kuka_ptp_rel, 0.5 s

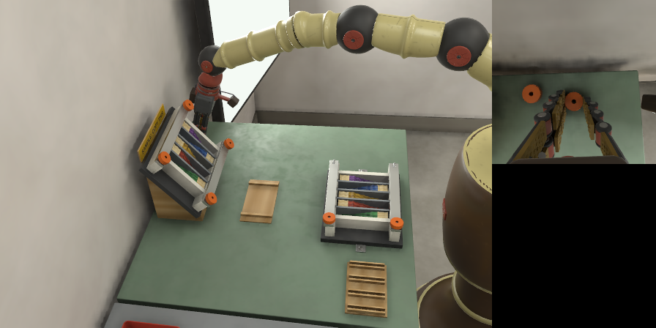R joints 11 64 13 38 5 49 -14, 922 -157 28, 28 1 -96, 2 -100 0, 27. Torso joints 181. Base. Camera 451 1081 1022, 20 -73 -65, -98 -19 -8

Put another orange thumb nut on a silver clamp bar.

PTP_REL {A1 1.11, A2 -8.01, A3 1.89, A4 5.48, A5 4.24, A6 1.43, A7 -13.14}
GRIP(17.8)
